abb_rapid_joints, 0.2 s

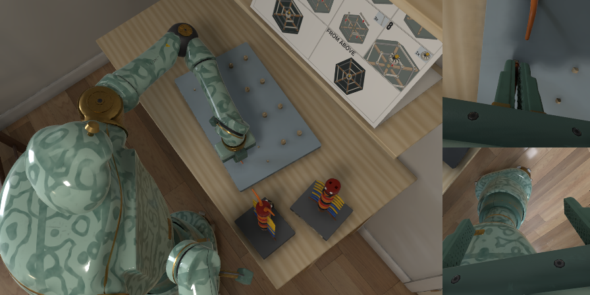R joints 117 46 -80 139 -102 116 -123, 282 -159 293, 0 0 -100, 0 -100 0, 110. L joints 79 53 -95 125 -138 96 158, 367 208 46, -1 -1 -100, 92 39 -1, 5. Torso joints 340. Base. Camera 399 -243 1187, -6 40 -92, 99 -10 -11
T_ROB_R: MoveAbsJ [116.6,46.0,-80.4,139.4,-101.6,116.3,-123.1], vmax, fine, tool0;
T_ROB_R: g_MoveTo 110.0;
T_ROB_L: MoveAbsJ [79.2,53.0,-95.4,124.5,-138.4,95.6,157.5], vmax, fine, tool0;
T_ROB_L: g_MoveTo 5.2;
Set_torso [340.2];
Set_base [0.0,0.0,0.0];

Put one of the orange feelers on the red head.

T_ROB_R: MoveAbsJ [116.5,46.1,-80.5,139.4,-101.7,116.2,-123.2], vmax, fine, tool0;
T_ROB_L: MoveAbsJ [83.0,52.5,-93.9,125.3,-135.5,99.1,156.5], vmax, fine, tool0;
T_ROB_L: g_MoveTo 0.0;
Set_base [-0.1,0.2,0.0];
